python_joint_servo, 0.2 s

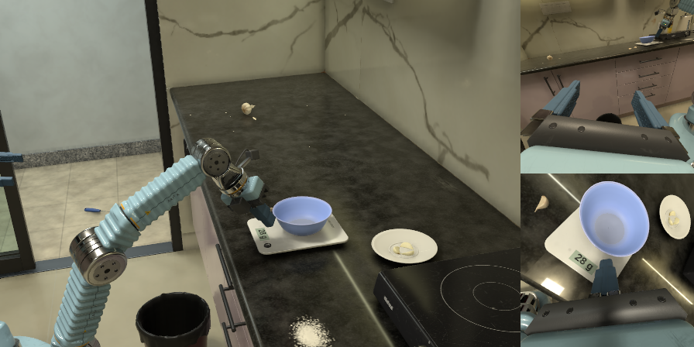R joints 64 -1 42 54 -23 83 139, 408 -562 76, 45 -35 -82, 3 -91 40, 0. L joints 8 -22 -24 108 61 85 64, 357 303 44, 56 -83 -7, -80 -52 -31, 94. Torso joints 174. Camera -641 -1221 773, 76 49 -42, 53 -85 -4
right.servo_j([1.123, -0.017, 0.736, 0.938, -0.399, 1.444, 2.429])
right.gripper.move(0.000)
left.servo_j([0.140, -0.382, -0.412, 1.893, 1.060, 1.477, 1.115])
left.gripper.move(0.094)
torso.move(0.174)

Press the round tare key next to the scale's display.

right.servo_j([1.187, -0.099, 0.633, 1.086, -0.251, 1.333, 2.362])
